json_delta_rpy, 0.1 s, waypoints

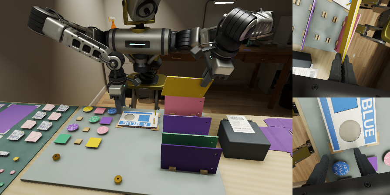R 312 -39 49, 0 0 -100, 100 4 0, 53. L 351 284 205, -36 -21 -91, -90 -16 40, 3. Base. Camera 896 184 445, -85 -16 -49, -17 98 -2

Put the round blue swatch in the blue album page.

{"right": {"position": {"x": -9.5, "y": -44.6, "z": -7.7}, "rotation": {"roll": -0.1, "pitch": 0.0, "yaw": -0.1}}, "left": {"position": {"x": -11.5, "y": -0.7, "z": 1.8}, "rotation": {"roll": -5.1, "pitch": 11.9, "yaw": 4.0}, "grip": 0.00}}
